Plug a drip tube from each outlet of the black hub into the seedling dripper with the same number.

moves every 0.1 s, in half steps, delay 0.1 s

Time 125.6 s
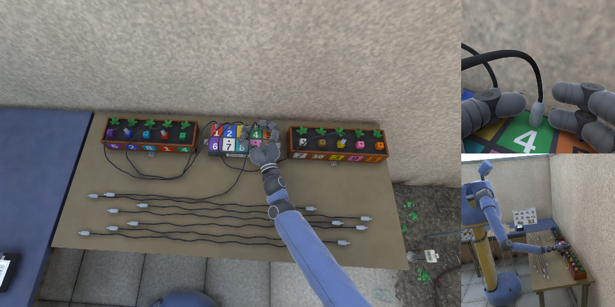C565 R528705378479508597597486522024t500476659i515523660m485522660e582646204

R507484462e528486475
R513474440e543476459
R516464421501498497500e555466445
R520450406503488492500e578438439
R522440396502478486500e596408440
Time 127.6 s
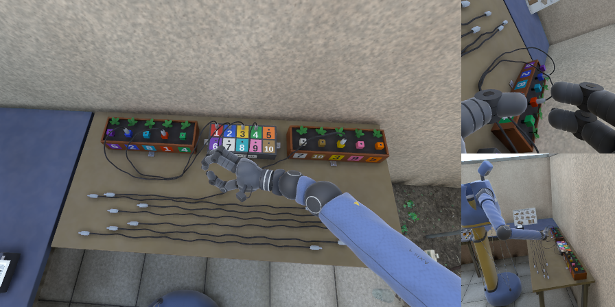C565 R483673319407527524484410540022t500477659i515522660m485522660e616600208

R404498496539448470500e446504607
R403496497541448469500e439500610
R400496496541446469500
R398496497543444468500
R397500495542446466500
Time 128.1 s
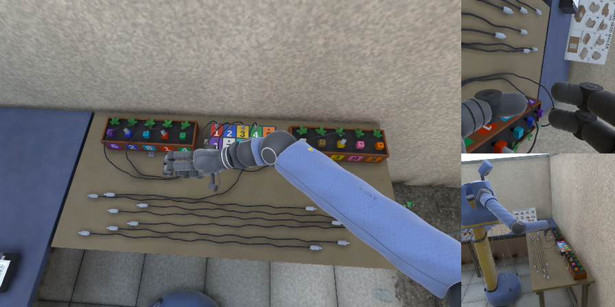C565 R457674318413549494452413488022t500477659i515522660m485522660e601599237

R396500493540446467500
R394500492540444467500e391450631
R394502492538446468500e382446624
R395504489536450469500e372446615
R397506490535452469500
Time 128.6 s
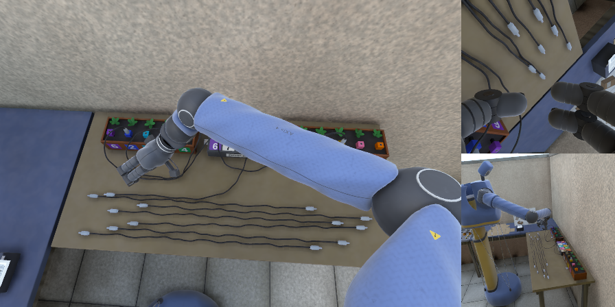C565 R429676316439576480451444433022t500477659i515522660m485522660e574588271

R402508491530454469500
R406512489528458470500
R408516490527462473500
R410522489524464474500
R415534490521468473500
